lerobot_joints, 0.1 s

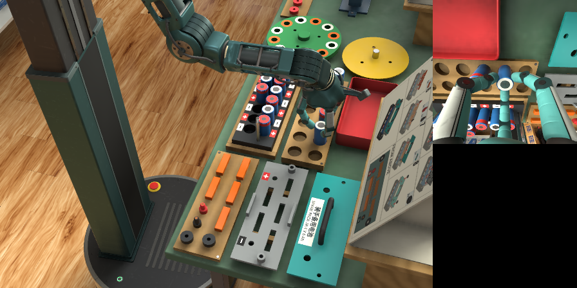R joints 9 18 77 36 -77 113, 515 -8 76, 0 0 -100, -57 -82 0, 28, tips 0 -22 153, 20 11 153, -19 11 153. Torso joints 803. Base. Camera 563 -1014 1114, -21 64 -74, 97 22 -8
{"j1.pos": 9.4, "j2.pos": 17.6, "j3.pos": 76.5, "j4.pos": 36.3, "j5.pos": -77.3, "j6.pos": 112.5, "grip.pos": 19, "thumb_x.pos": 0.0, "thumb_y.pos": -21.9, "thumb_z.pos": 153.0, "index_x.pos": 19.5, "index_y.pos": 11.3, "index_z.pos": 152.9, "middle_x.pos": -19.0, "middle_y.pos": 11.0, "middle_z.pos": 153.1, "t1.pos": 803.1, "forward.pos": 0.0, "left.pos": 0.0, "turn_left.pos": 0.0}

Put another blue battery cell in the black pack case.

{"j1.pos": 9.4, "j2.pos": 17.5, "j3.pos": 76.7, "j4.pos": 36.3, "j5.pos": -77.3, "j6.pos": 112.5, "grip.pos": 8, "thumb_x.pos": 0.0, "thumb_y.pos": -4.9, "thumb_z.pos": 145.0, "index_x.pos": -1.5, "index_y.pos": -0.7, "index_z.pos": 140.9, "middle_x.pos": 2.0, "middle_y.pos": -1.0, "middle_z.pos": 141.1, "t1.pos": 803.1, "forward.pos": 0.0, "left.pos": 0.0, "turn_left.pos": 0.0}
